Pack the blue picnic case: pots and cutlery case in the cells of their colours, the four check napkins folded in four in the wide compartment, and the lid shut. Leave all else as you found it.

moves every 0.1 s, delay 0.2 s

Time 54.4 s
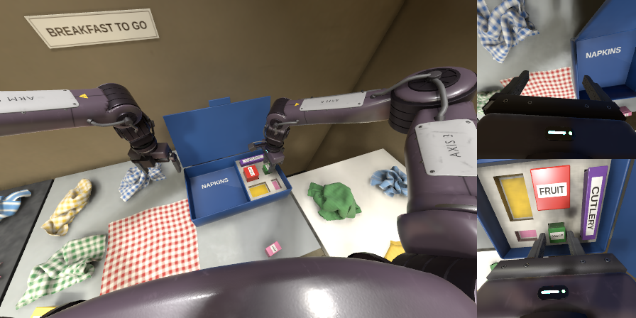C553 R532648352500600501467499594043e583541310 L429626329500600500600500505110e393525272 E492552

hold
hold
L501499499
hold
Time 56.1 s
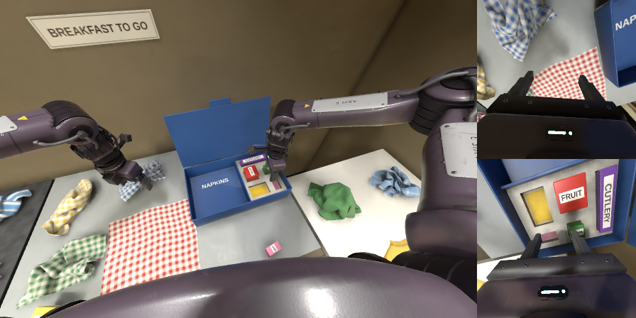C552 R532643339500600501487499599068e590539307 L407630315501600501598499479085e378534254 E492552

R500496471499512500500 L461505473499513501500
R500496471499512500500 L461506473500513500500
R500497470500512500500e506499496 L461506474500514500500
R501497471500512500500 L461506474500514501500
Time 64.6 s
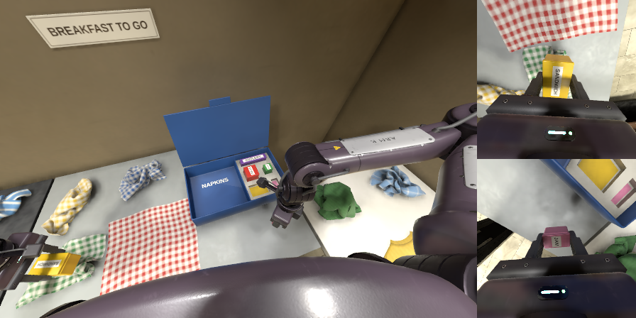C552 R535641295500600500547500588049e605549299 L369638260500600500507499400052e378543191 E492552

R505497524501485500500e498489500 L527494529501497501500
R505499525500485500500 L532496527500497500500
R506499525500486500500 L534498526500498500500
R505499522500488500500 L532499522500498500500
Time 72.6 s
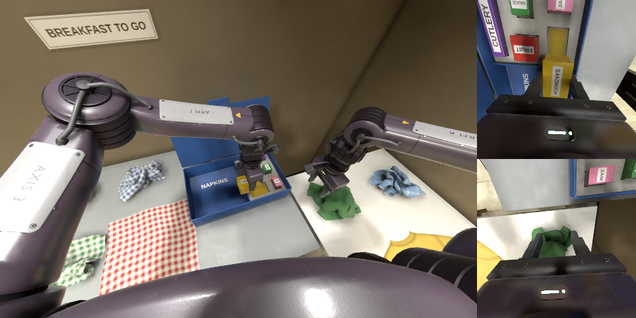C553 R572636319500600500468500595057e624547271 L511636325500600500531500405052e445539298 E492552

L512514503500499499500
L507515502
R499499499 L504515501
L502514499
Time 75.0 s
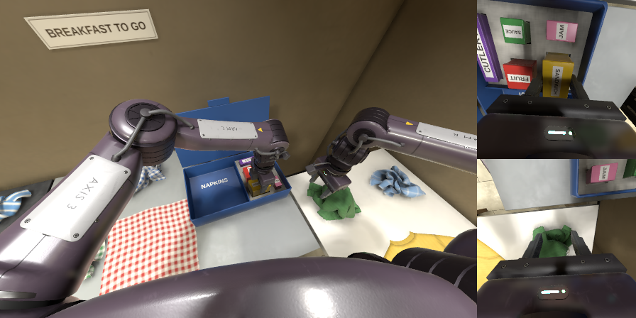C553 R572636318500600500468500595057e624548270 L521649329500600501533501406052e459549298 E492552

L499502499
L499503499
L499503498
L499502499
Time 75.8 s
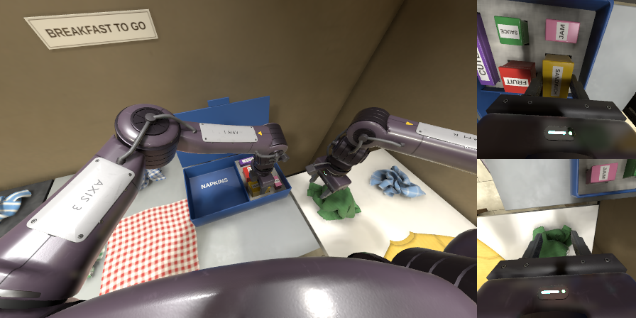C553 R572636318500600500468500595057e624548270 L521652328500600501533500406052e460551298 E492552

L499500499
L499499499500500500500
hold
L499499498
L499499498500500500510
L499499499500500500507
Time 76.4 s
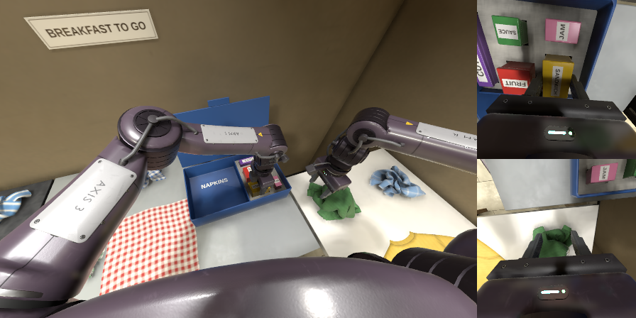C553 R572636318500600500468500595057e624548270 L521653328500600500533500406052e460552298 E492552

R499499499
hold
hold
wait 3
R497500495 L499489498
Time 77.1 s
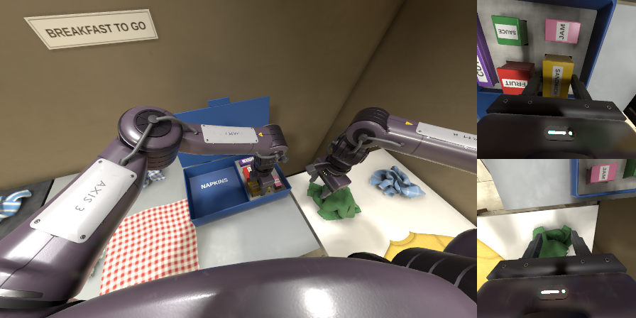C553 R572636318500600500468500595057e624548270 L521653329500600500533500406059e461552298 E492552

R496500491 L499478498
R496500489500501500500 L499474499
R496500490 L498475499
R497500494 L499485499
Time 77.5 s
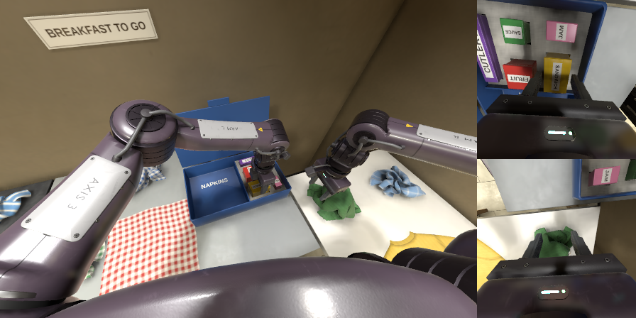C553 R572636316500600500469500595057e624548269 L521647328500600500533500406059e459549298 E492552

L499495499
R499499499
hold
R498499497501501500475 L496499497501500500473
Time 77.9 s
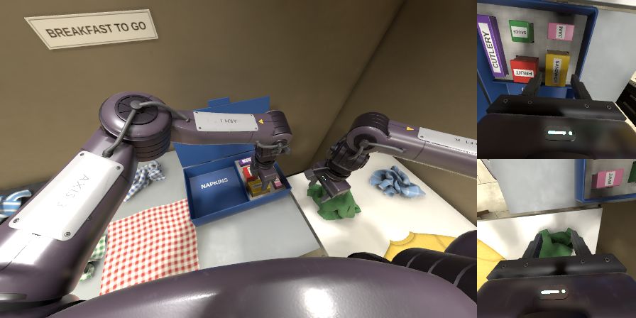C553 R571636314500600500469500595057e625548269 L521642329500600500533500406059e458546298 E492552

R490500490 L484496490501501500500
R482502484500502499500 L470492484500503500500
R478502482500503499500 L463490481500504499500
R478502481 L463490480499503500500e463490500
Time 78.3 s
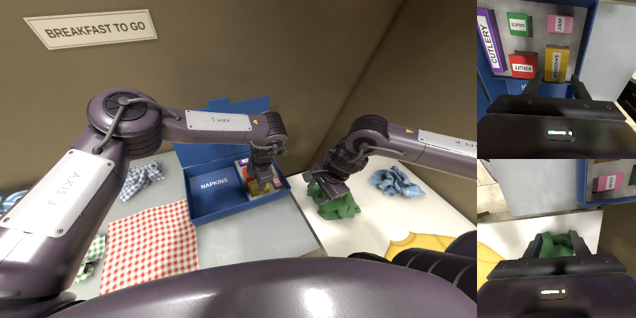C553 R568637312500600501471499596057e624549269 L516641326500600501532501405052e454545298 E492552

R479502481500502500500 L464492479499503500500e466488497
R480503481500503500500 L466494477500503500500
R480502482500503500500e490493518 L467497473500503500500
R478502483500502500500 L467500470500503501500
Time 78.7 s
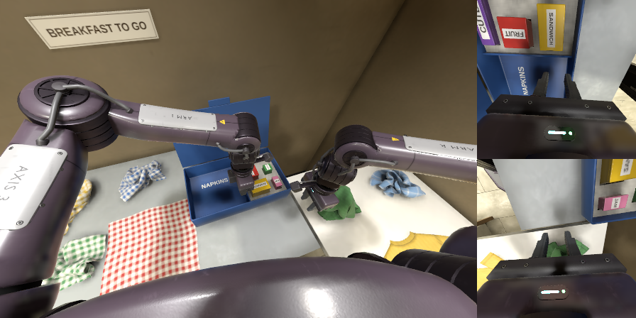C553 R559638304501600501474500597032e623547274 L501637317501600501527501404032e437540298 E492552

R477502483500502500500 L467503467499502501500
R477502482499502500500 L468504465499502500500
R477502483500502500500 L469504465500502500500
R477502483500502500500 L469504465500502500500
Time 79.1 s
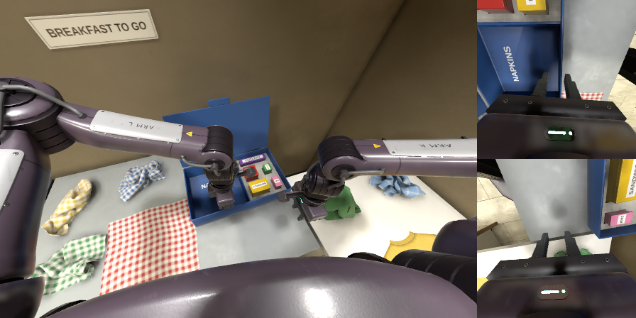C552 R550639296501600500478500598032e618545283 L486638304500600500523500403032e421539295 E492552

R477502483500502500500 L469505465500502500500e471500486
R477502483500502500500 L469505465500503500500e473500485
R478502484500503500500e476513523 L469504465e473502483
R479502485e480527518 L470504466499502500500e472503481
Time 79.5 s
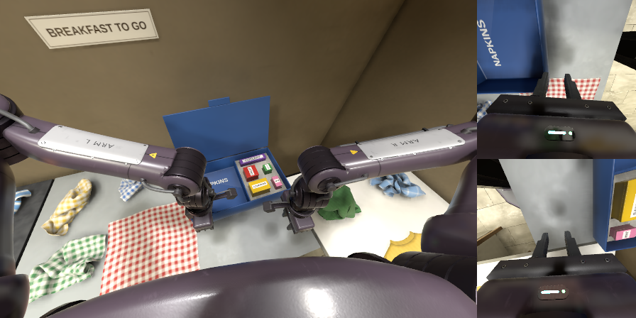C552 R540640289501600500481500598032e608544294 L473640288500600501520501402032e408539289 E492552

R485502488500501500500e487523512 L480503477
R492501493e492510506 L490501488500501501500e492502494
R496501496500501500500e495504504 L494501492e494503495
R497500497e497504504 L494501492
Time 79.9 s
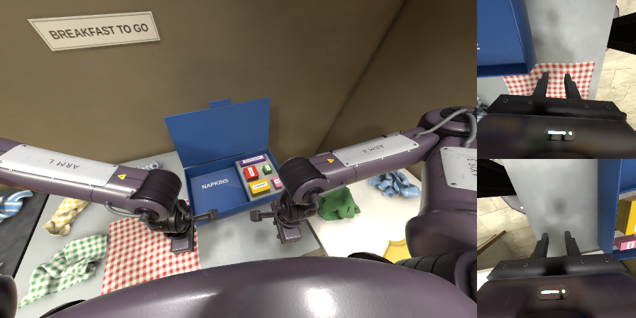C552 R533643284501600500484500599032e600554303 L463643277501600500517500401032e398542282 E492552

R495499496 L494500493
R495501495 L494501492500501500500
R495500496 L494501492
R495500496500501501500 L498501491500501499500e487524491
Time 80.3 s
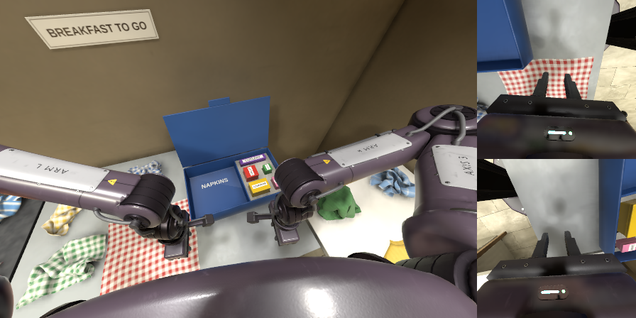C552 R530642282501600500485500599032e596554305 L460642274500600500516500401032e395541280 E492552

R496500495e493498504 L499501492e478554481
R496500496 L492501494e480558475
L491501497500500501500e490531484
Le499508496
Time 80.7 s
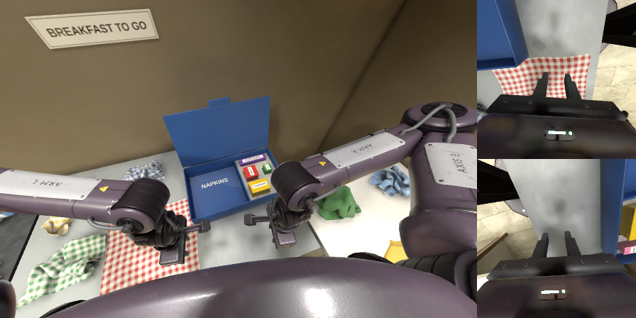C552 R528642281500600500485500599032e593554306 L458642270501600500515500401032e389553275 E492552

hold
hold
hold
R500499498
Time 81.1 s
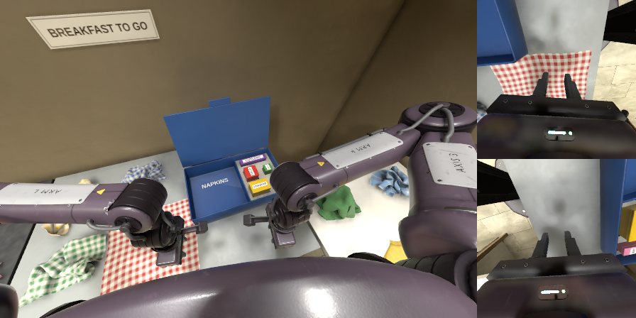C552 R528642281500600500485500599032e593554307 L457643270500600500515500401032e386561271 E492552

R500500499
R501500500
hold
hold
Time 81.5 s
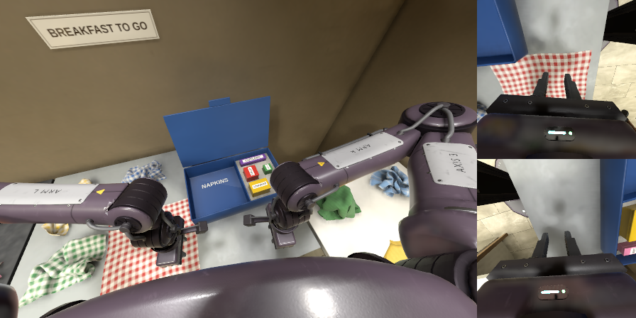C552 R528642281500600500485500599032e593554307 L457643270500600500515500401032e386561271 E492552

hold
hold
B499504502
B496513506
B492525511
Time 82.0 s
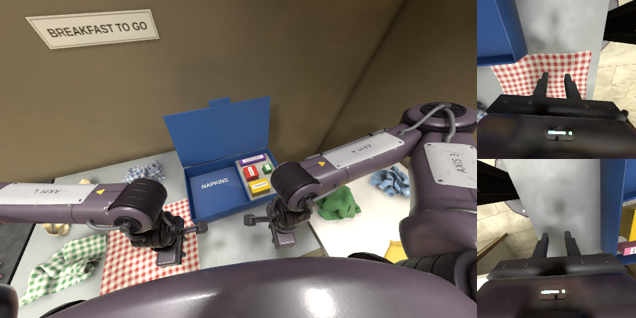C552 R529642281500600500485500599032e593554307 L457643270500600500515500401032e386561271 E492552

R496498497501500499500 B489537517
B486546521
B484552524
R499500499 B483556526
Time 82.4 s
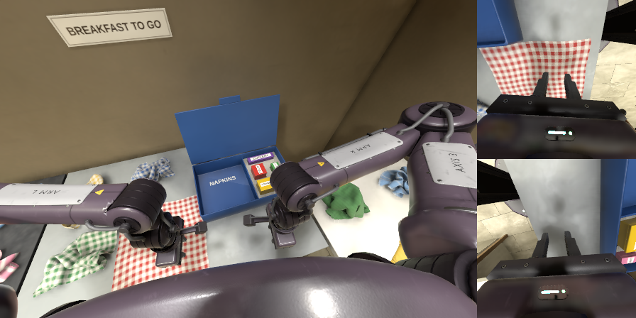C553 R527642280500600500485500599032e590554306 L456643269500600500515500401032e383560270 E492552

B483557526
B483555525
B484550524
B486545521
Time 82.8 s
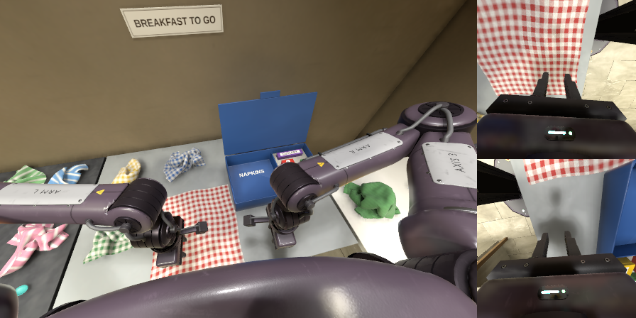C552 R529642281501600501485500599032e593554307 L457643270500600500515500401032e386561271 E492552

B489537517
B492526512
B496515507
hold
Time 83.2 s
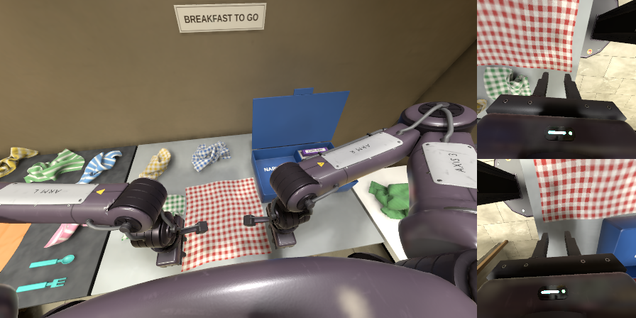C552 R529642281501600501485500599032e594554308 L458643270501600500515500401032e387561272 E492552

hold
hold
hold
hold
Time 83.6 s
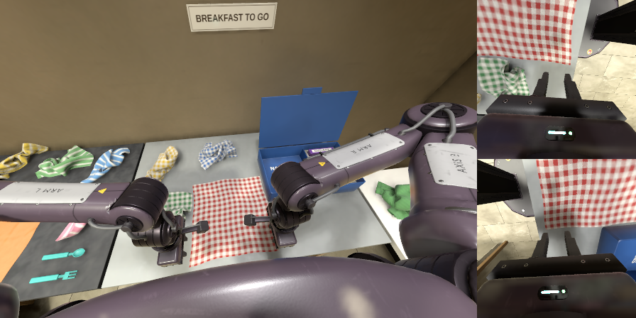C552 R529643281501600500485500599032e594554307 L458643270500600500515500401032e387561272 E492552

hold
hold
hold
hold
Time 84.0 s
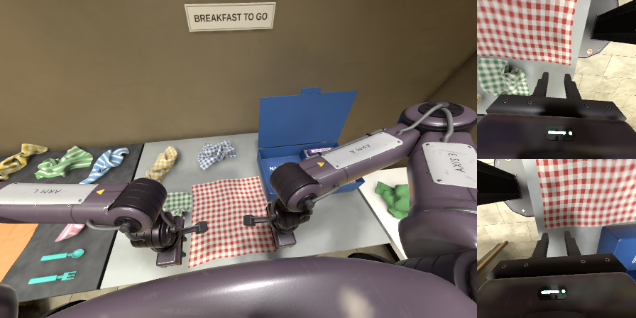C552 R529642281501600501485500599032e593554307 L457643270500600500515500401032e386561271 E492552

R502512497e499499501 L502511496e503499504
R504523495e499503500 L503523493e507498509
R505527495e502511498 L504526493e508502510
R505527495 L504526492e508508506
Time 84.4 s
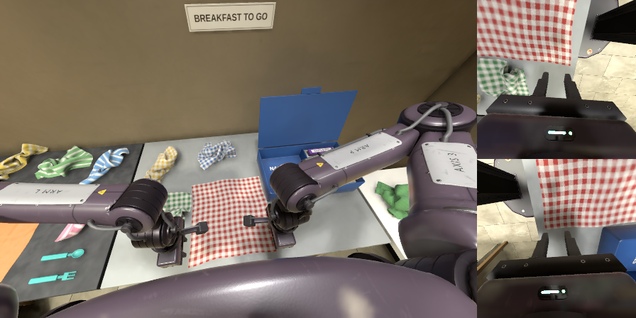C552 R529645280500600500485500599032e592554307 L457645269500600500515500401032e386560272 E492552

R505526495500500501500e508521492 L503525492
R504523495 L503523493500500500500
R503520496 L503520495
R501517498 L501517497
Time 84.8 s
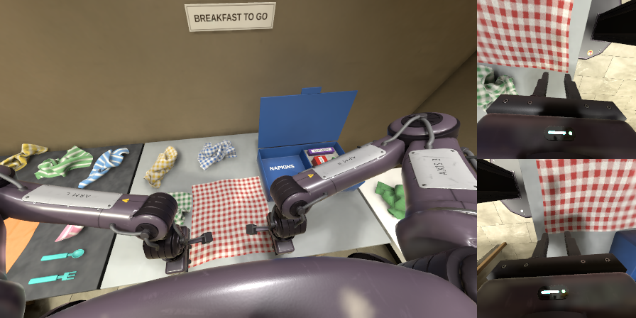C552 R531657279500600500485500599032e594561306 L459657266500600500515500401032e390564275 E492552

R500515499 L500515499
R500513499 L500513499e498511494
R500507499 L500507499e498508495
Le499502498
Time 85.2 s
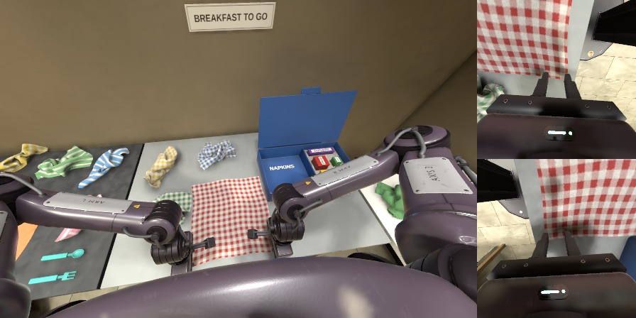C552 R532665278500600500485500599032e595566304 L459665266500600500515500401032e391569275 E492552

hold
hold
hold
hold
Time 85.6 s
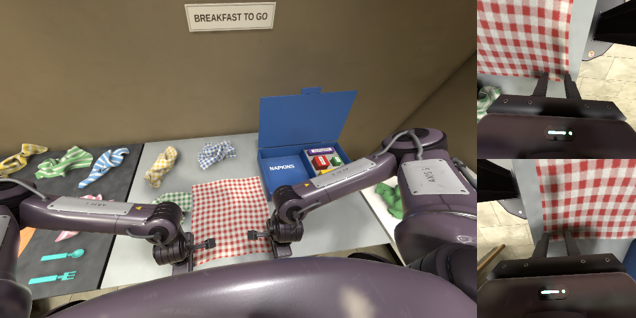C552 R532667278500600500485500599032e595567304 L459667265500600500515500401032e390571273 E492552

L501500499
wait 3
R500500499 L501500499
R500501499 L501501499
R500502499 L500502500
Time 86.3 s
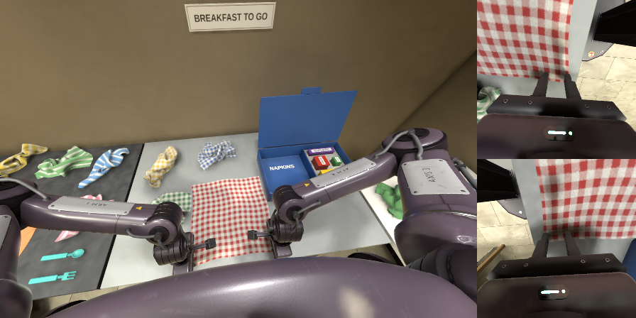C552 R532667278500600500485500599032e595567304 L460667265500600500515500401032e391571274 E492552

R500502499 L500502499
R500502499 L500502499
R500502499 L500502499
R500503499 L500503499
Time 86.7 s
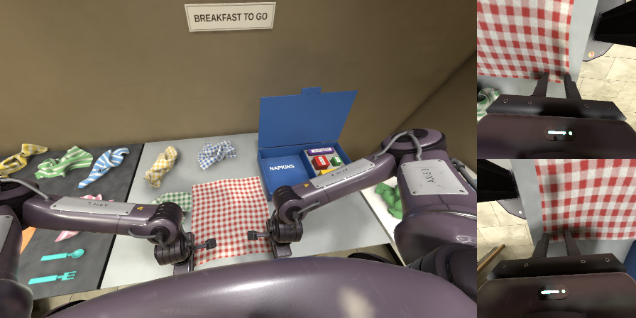C552 R532668278500600500485500599032e595568304 L460668266500600500515500401032e391572274 E492552

hold
hold
R500502499500500500497 L500503499500500500497
L500502499
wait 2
R500502499500500500497 L500501499
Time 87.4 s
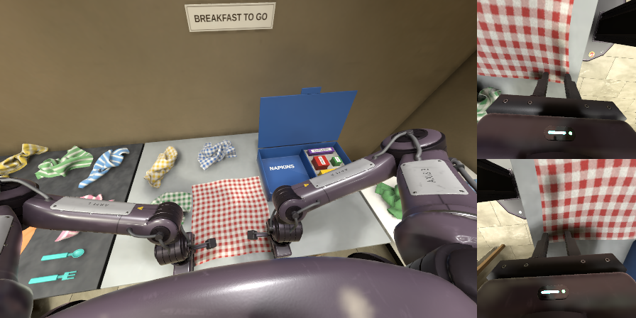C552 R532668278500600500485500599032e594568304 L460668266500600500514500401032e391572274 E492552

L500501499500500500497
R500501500500501500497 L500502499
L500502499500500500497
R500502499500500500497
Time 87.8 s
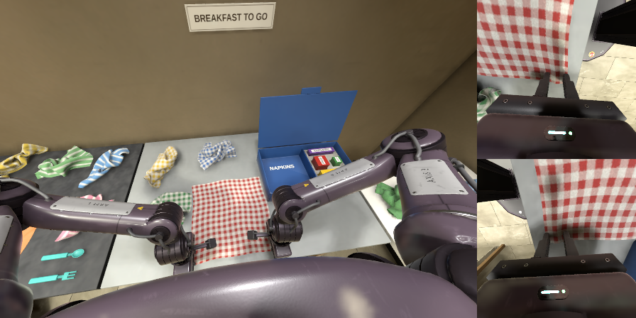C552 R532668278500600500485500599027e594568304 L460668266500600500514500401026e391572274 E492552

L500502499500500500497
R500502499500500500497
L500502499500500500497
R500502499500500500497
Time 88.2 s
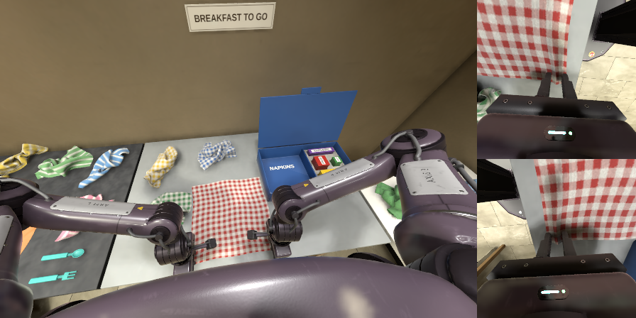C552 R531668278500600500486500599022e594568304 L460668266500600500514500401021e391572274 E492552

L500502499500499500497
R501502499500500500497
L499502499500500500497
R500502499500500500497
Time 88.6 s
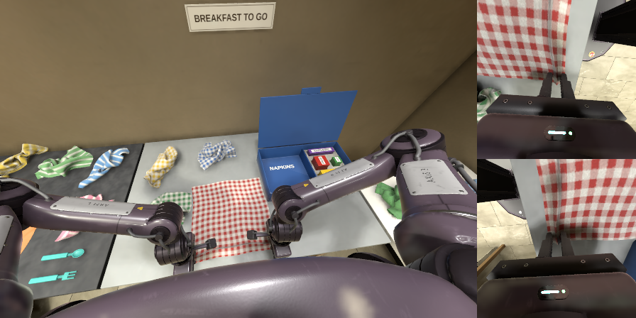C552 R531668278500600500486500599016e594568304 L460668266500600500514500401016e391572274 E492552

L500502499500500500497
R500502499500500500497
L500502499500500500497
R501502499500500500497
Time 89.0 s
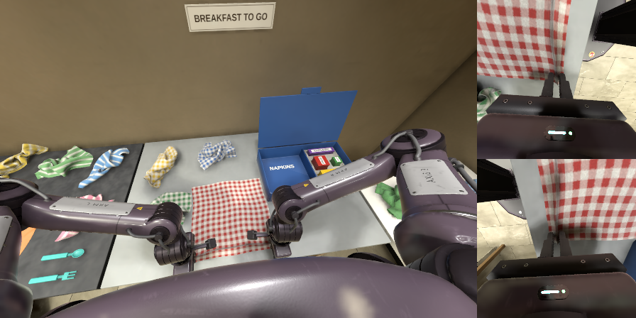C552 R531668278500600500485500599011e594568304 L460668266500600500514500401011e391572274 E492552

L500502499500500500497
hold
R501503499
hold
